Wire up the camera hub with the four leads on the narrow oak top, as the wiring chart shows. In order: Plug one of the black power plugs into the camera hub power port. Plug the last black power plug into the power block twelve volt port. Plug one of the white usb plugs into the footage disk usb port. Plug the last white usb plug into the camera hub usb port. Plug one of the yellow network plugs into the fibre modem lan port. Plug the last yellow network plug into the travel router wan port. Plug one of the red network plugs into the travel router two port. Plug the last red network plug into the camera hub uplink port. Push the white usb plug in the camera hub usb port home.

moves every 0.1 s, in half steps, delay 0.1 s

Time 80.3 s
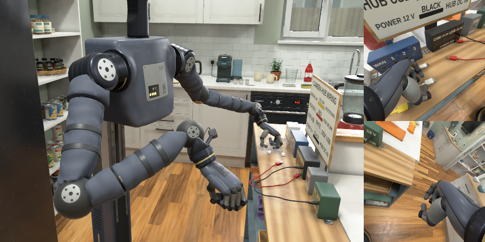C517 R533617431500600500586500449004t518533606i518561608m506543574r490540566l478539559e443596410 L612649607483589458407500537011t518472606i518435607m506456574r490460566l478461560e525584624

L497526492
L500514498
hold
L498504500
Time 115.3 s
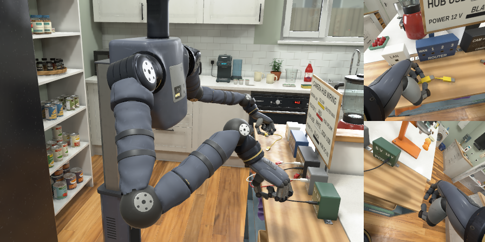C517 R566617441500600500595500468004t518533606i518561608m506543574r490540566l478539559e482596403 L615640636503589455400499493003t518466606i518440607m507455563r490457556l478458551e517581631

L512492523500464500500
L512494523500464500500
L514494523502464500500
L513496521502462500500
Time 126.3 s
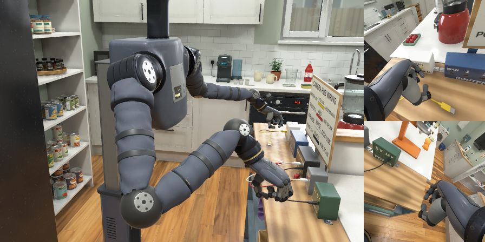C517 R566617441500600500595500468004t518533606i518561608m506543574r490540566l478539559e482597403 L630634647516593466408502461010t517471606i518435608m506457574r490460566l478461559e524578632

L487512487502538502500
L485512487502540502500
L485512487502540502500
L487514487502538502500
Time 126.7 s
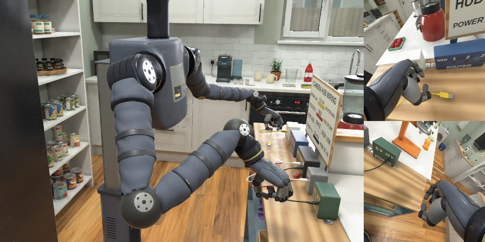C517 R566617441500600500595500468004t518533606i518561608m506543574r490540566l478539559e482597403 L627637644505593464401501489010t517471606i518435608m506457574r490460566l478461559e529579630

L487516487502538502500
L487516489502538500500
L485518487502538500500
L485518487502536502500
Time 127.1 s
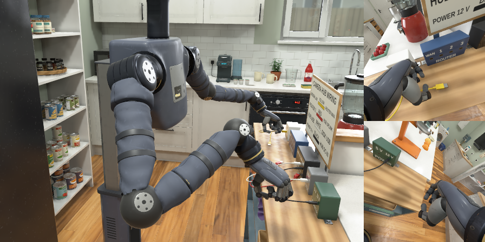C517 R566617441500600500595500468004t518533606i518561608m506543574r490540566l478539559e482597403 L624641641495594466401501517010t517471606i518435608m506457574r490460566l478461559e536579627

L489516491502530502500
L494512494502522500500
L496506496500512500500
hold
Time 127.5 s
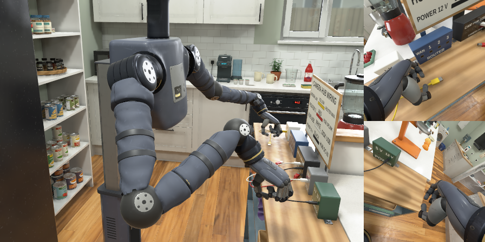C517 R566617441500600500595500468004t518533606i518561608m506543574r490540566l478539559e482597403 L622644640489594468406500534010t517471606i518435608m506457574r490460566l478461559e542578625

hold
L495508488500498500500
L492520476500496502500
L490528473
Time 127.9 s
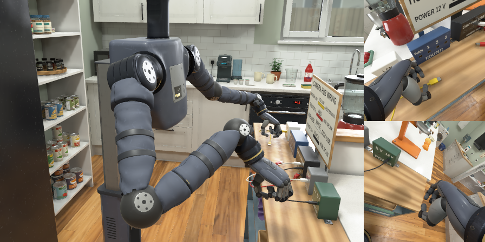C517 R566617441500600500595500468004t518533606i518561608m506543574r490540566l478539559e482597403 L621646637488594468405499532010t517471606i518435608m506457574r490460566l478461559e540580625

L493528478500498500500
L495528486
L497526492
hold
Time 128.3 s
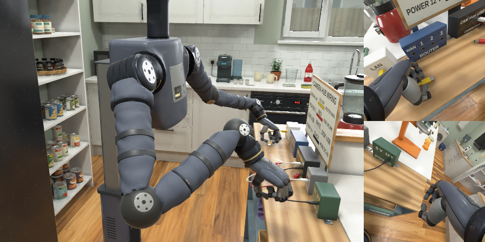C517 R566617441500600500595500468004t518533606i518561608m506543574r490540566l478539559e482597403 L620652634489594468405499532010t517471606i518435608m506457574r490460566l478461559e538583623

L500504500
hold
hold
Lt500496500i500504500
Lt500495500i500505500
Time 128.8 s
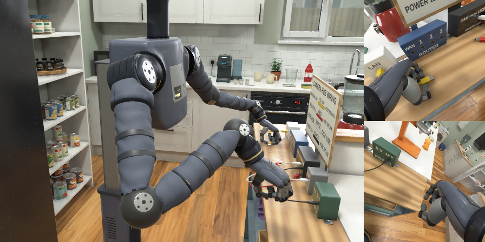C517 R566617441500600500595500468004t518533606i518561608m506543574r490540566l478539559e482597403 L620652634489594468405500532008t517469606i518437608m506457574r490460566l478461559e539583623

Li500505500
Li501505500
Lt500502500i500501500
Lt501493496i502509495m500500499r500500499l501500499
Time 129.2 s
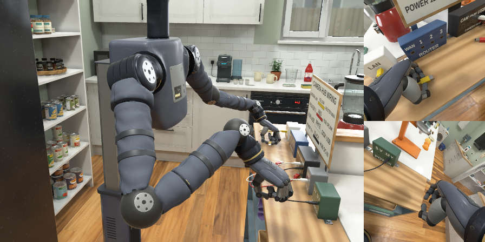C517 R566617441500600500595500468004t518533606i518561608m506543574r490540566l478539559e482597403 L620652634489594468405500532004t517468607i518440609m506457574r490460566l478461559e539583623

Lt502483489i503517488m501500497r500500497l501500497
Lt503476484i505522483
Lt503480488i504519487m500500497r500500497
Lt502483491i502518489m500500497r500500497l501500498
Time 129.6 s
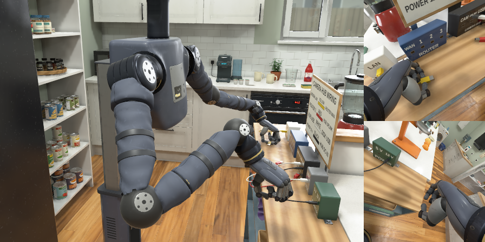C517 R566617441500600500595500468004t518533606i518561608m506543574r490540566l478539559e482597403 L620652634489594468405499532002t518466606i519440608m507457571r490460563l479461556e539583623

Lt502487493i503514492m500500497l501499498
Lt501489494i503513493m500500497r500500497l500500498
Lm500500497r500499497l500500498
hold
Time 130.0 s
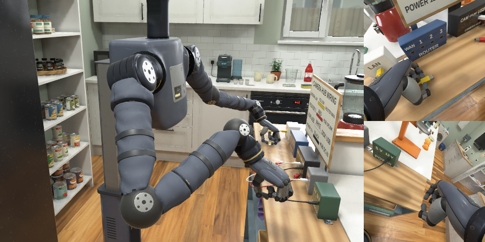C517 R566617441500600500595500468004t518533606i518561608m506543574r490540566l478539559e482597403 L620652634489594468405499532002t519466606i522441608m506457567r490460559l479460554e539583623

Lm500500497r500499498l500499498
hold
hold
Li497512493m500499499r500499499l500499499
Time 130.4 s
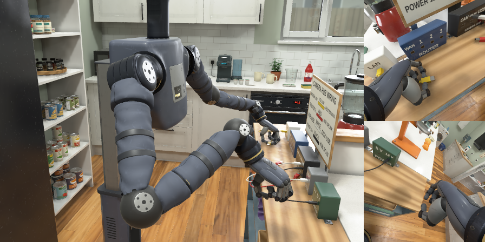C517 R566617441500600500595500468004t518533606i518561608m506543574r490540566l478539559e482597403 L620652634489594468405499532002t518466606i524442608m506457564r490459557l478459552e539583623

hold
L500488500500498500500
L498470500500496500500t502487493i502513492m500499499r499499499
L498460500500488500500t502488494i503512493
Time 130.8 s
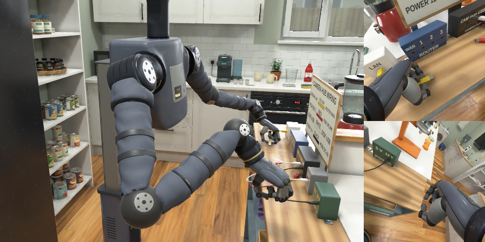C517 R566617441500600500595500468004t518533606i518561608m506543574r490540566l478539559e482597403 L620649634489594468405499530003t518466606i518441608m506456563r490458556l478459551e536583624

L496462500500476500500
L496470498500466500500
L496476498500464500500i499512492r500499500e443490524
L498482496498464500500t501487493i499513491e451488521
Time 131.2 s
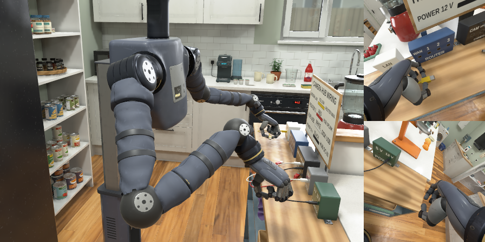C517 R566617441500600500595500468004t518533606i518561608m506543574r490540566l478539559e482596403 L619642634496594467400499509003t519466606i521441608m506455563r490458556l478458551e524582630

L498486498500464500500t502484491i501516489
L498488498500462500500t502481489i504518489
L498490498500462500500t501484491i503515491r500500499
L498492496500464498500t502481489i504518488
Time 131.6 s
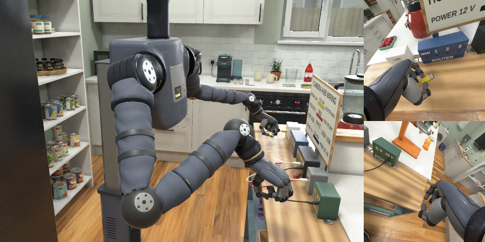C517 R566617441500600500595500468004t518533606i518561608m506543574r490540566l478539559e482597403 L619640634505594467402499481003t519466606i519441608m506455563r490457556l478458551e516579633

L496494496500464500500t501482490i503517489
L496496496498464500500t501487493i502513492m500499499r500499499l500499499
L498498496498464500500
L498498496500462500500t501488494i502512493
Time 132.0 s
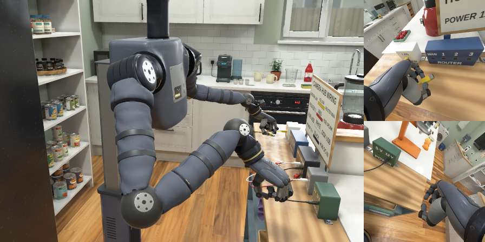C517 R566617441500600500595500468004t518533606i518561608m506543574r490540566l478539559e482597403 L619639633515594469412499453004t519466606i518441608m506454562r490456555l478458550e511581633

L500498496500462500500m500501500
L500500496500464500500t501487493i503513492m500501501r500500501l501501501
L500502498500464500500t500488494i502512493
L500502498500462500500
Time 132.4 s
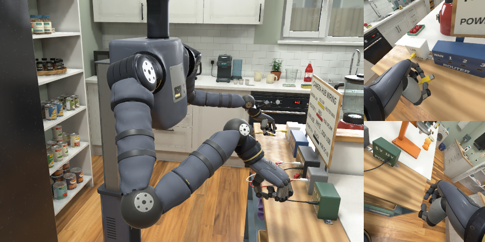C517 R566617441500600500595500468004t518533606i518561608m506543574r490540566l478539559e482597403 L619639633522594474425499433003t519466606i520441608m506455562r490457556l478458551e509589627

L500502496500462500500
L500504496500464500500t501485492i503514491
L502506496502464502500t501486492r500500499
L502508496502464502500t501488493i502512492
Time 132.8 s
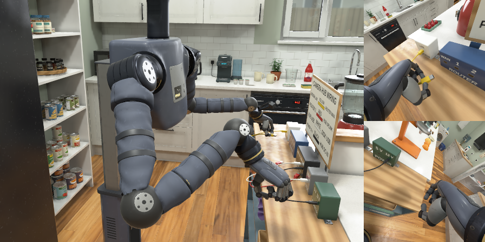C517 R566617441500600500595500468004t518533606i518561608m506543574r490540566l478539559e482597403 L619640632529594481447499415003t518466607i519441608m506455563r490457556l478458551e511597619

L504508494500464500500t501487492i501513491e522526466
L504510494500464500500t501488494i502512493e524522466
L504510496500464500500i502512493
L504512496500470500500i498512492
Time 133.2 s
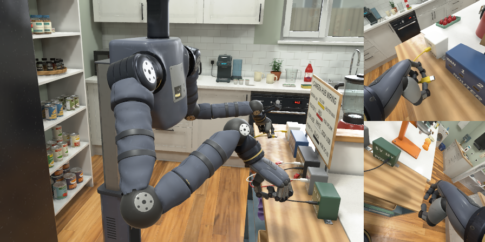C517 R566617441500600500595500468004t518533606i518561608m506543574r490540566l478539559e482596403 L620641632533594489471499404003t517467606i519441608m506455563r490457556l478458551e516602611

L504510498500478500500t502488494
L504506498500486502500
hold
hold
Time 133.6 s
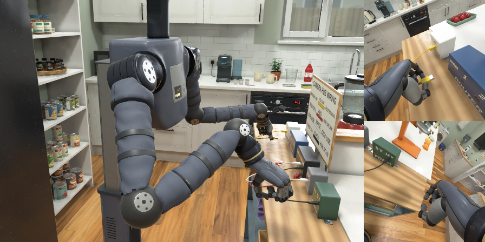C517 R566617441500600500595500468004t518533606i518561608m506543574r490540566l478539559e482596403 L621643631533594493482499402003t518467607i518441608m506455563r490457556l478458551e519604607

L502500500502500500500
L514500499
L530500496502502500500
L542498493504504500500
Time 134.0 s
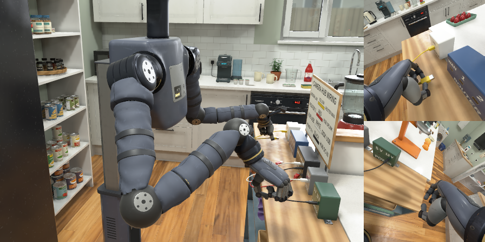C517 R566617441500600500595500468004t518533606i518561608m506543574r490540566l478539559e482596403 L625643631533594494481500402003t518467607i518441608m506455563r490457556l478458551e522604607

L546500491
L542500491502502498500
L534498494
L524498494502500500500
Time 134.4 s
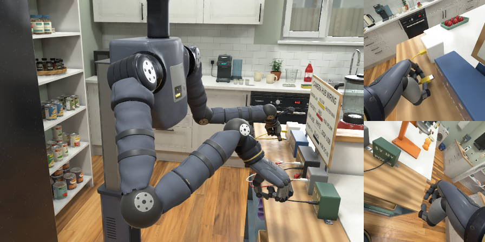C517 R566617441500600500595500468004t518533606i518561608m506543574r490540566l478539559e482596403 L634643629534594495480502402003t518467607i518441608m506455563r490457556l478458551e530603604

L516498497
L510500497
L508500497
L508500497
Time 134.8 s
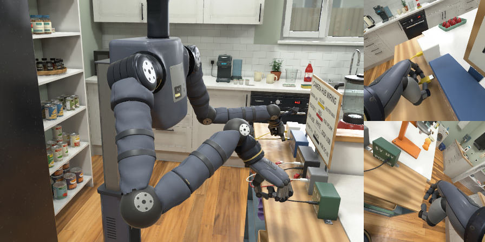C517 R566617441500600500595500468004t518533606i518561608m506543574r490540566l478539559e482596403 L636643629534594496480502402003t518467607i518441608m506455563r490457556l478458551e533603603

L508500499
L506500500
Lt502487493i503513492
Lt502484491i503516490
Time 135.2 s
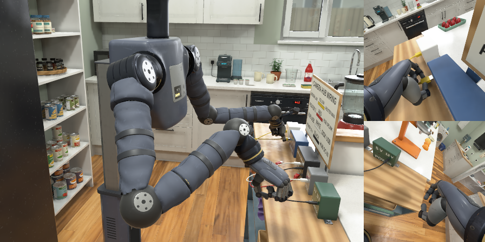C517 R566617441500600500595500468004t518533606i518561608m506543574r490540566l478539559e482596403 L637643629534594496481503402003t518466606i522441608m506455563r490457556l478458551e534603603

Lt502482489i502518488
Lt503480488i501520485
Lt504477486i503522483
Lt505475483i505524481
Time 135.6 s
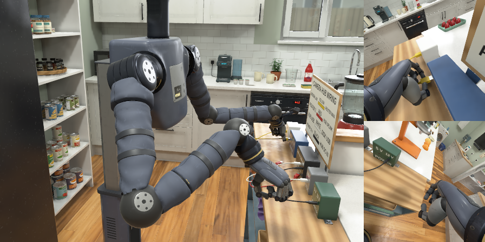C517 R566617441500600500595500468004t518533606i518561608m506543574r490540566l478539559e482596403 L637643629534594496480503402003t517466607i518441608m506455563r490457556l478458551e534603603

hold
hold
L502500498
L504498496
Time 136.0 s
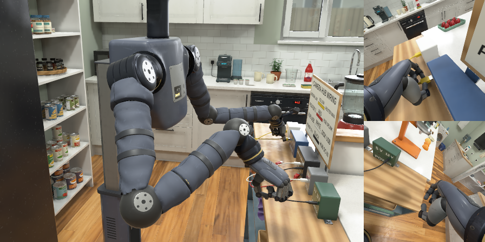C517 R566617441500600500595500468004t518533606i518561608m506543574r490540566l478539559e482596403 L637643629534594496480503402003t517466607i518441608m506455563r490457556l478458551e534603603

L508498495
L510498495
L514498495
L514498495
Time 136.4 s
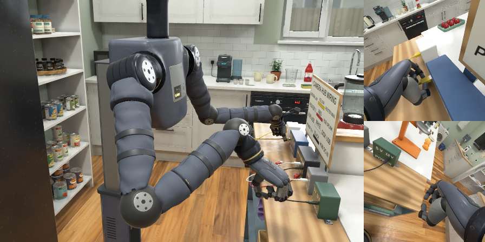C517 R566617441500600500595500468004t518533606i518561608m506543574r490540566l478539559e482596403 L638643628533594496481503402003t518466607i518441608m506455563r490457556l478458551e535602602

L514496495e510494503
L516496493
L520498493
L522498493
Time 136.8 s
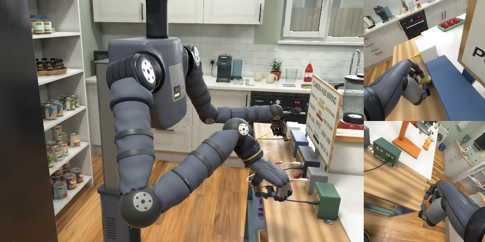C517 R565616441500600500595500468004t518533606i518561608m506543574r490540566l478539559e482596403 L638643628533594496481502402003t518466606i518441608m506455563r490457556l478458551e537602602

R504502496 L523498490500502498500
L521498491
hold
hold
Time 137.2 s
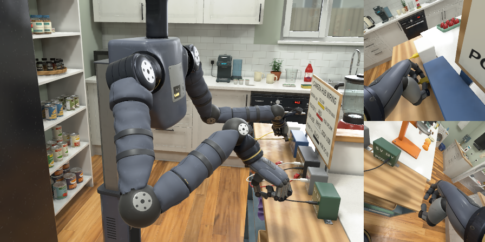C517 R565616441500600500595500468004t518533606i518561608m506543574r490540566l478539559e482596402 L639643628534594496481503402003t517466606i518441609m506455563r490457556l478458551e538602602

hold
R506504498 L503498492
L492498495
L492498495
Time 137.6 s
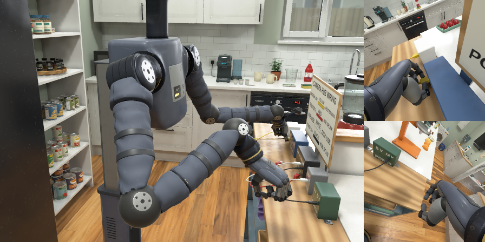C517 R566617441500600500595500468004t518533606i518561608m506543574r490540566l478539559e482596402 L639643628534594496480503402003t518466606i518441609m506455563r490457556l478458551e536602602

R500500498 L492498497
hold
R498500500
R500500500 L496498496t501480487i505520486
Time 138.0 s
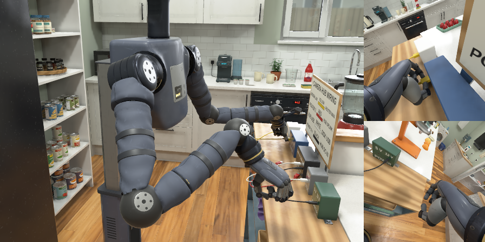C517 R566617441500600500595500468004t518533606i518561608m506543574r490540566l478539559e482596403 L639643628534594496480503402003t519466607i518441609m506455563r490457556l478458551e536602603

L498498498t500493496i501508496
L500500500t500501500i500499500
R496500498 Lt500502500i500498500
R498500498 L498496500t500504501i499496500
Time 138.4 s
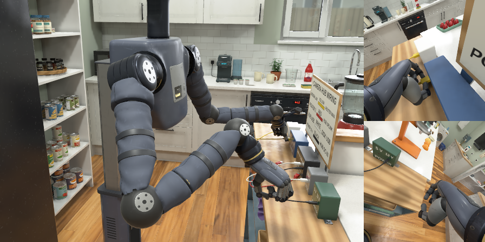C517 R566617441500600500595500468004t518533606i518561608m506543574r490540566l478539559e482597403 L639643628534594496480503402006t519468607i518439609m506455563r490457556l478458551e536602603

L494480500t500503500
L492462503t500501500
L490452503m500501504r500501502l500501502
L488456503t499499499i500500499m500502507r500502506l500502505
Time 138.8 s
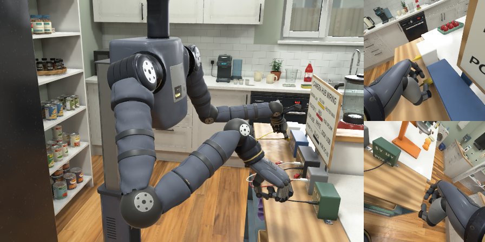C517 R566617441500600500595500468004t518533606i518561608m506543574r490540566l478539559e482596403 L637635628534594496480503402008t519470607i518437609m506456565r490457557l478459552e535601604

L492474501m500502507r500502504l500501504
Lm500500506r500503504
Lm500499505r500502504l501501503
hold
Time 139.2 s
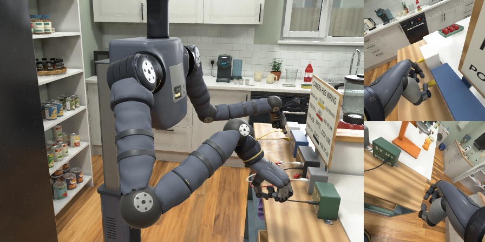C517 R566617441500600500595500468004t518533606i518561608m506543574r490540566l478539559e482596403 L636633628534594496480503402007t518469606i518437608m506457572r490461562l478460556e534601605

L498498496t499502500i500498500l501501503
L489492481500494500500r500500502
L479486459500486500500r500499501e497512484
L467486430498476500500r500499501l500500501e500520466
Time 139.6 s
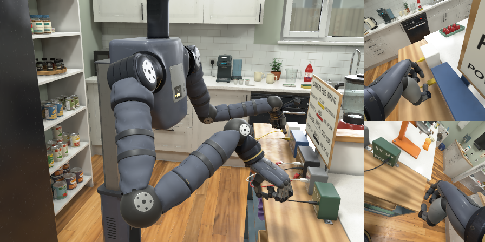C517 R566617441500600500595500468004t518533606i518561608m506543574r490540566l478539559e482597403 L634631624534594497485502401010t517471606i518435608m506456574r490461565l479461559e534603603

L458490413498468500500r500499501e501526448
L454498403500464500500e504530434
L453506401500464502500e505528427
L453514401498462502500e505526424
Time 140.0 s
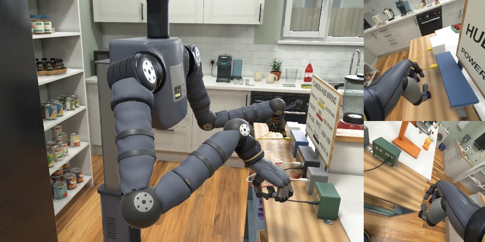C517 R566617441500600500595500468004t518533606i518561608m506543574r490540566l478539559e482597403 L623631602534594506513502401010t517471606i518435608m506456574r490460566l479461559e534609591

L454518403498462500500e503522418
L454524403498462500500e498522406
L454530405498462500500
L456538407500464500500e491512398
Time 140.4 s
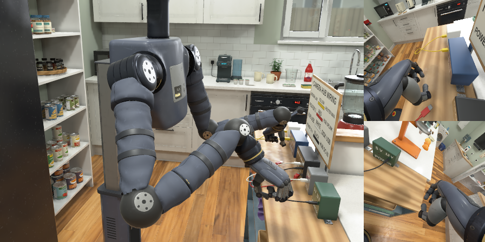C517 R566617441500600500595500468004t518533606i518561608m506543574r490540566l478539559e482596403 L615635585532594513537500407010t517471606i518435608m506456574r490460566l479461559e533613572

L460540414500466500500e485506393
L467536432498474502500e486502411
L477528453498482502500e490498443
L488516477500490500500
